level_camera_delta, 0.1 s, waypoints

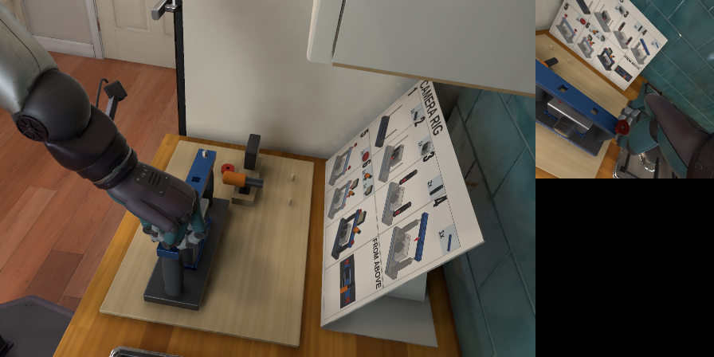R -87 480 388, -1 100 1, 100 1 -9, 21, tips 14 27 124, 23 64 125, 6 63 125, -10 43 56, -22 42 51. Camera 643, 7 68 73, 99 -10 0

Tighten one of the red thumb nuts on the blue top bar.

R500500501499533500485t505514497i499494498m500495498r500499500l500500500
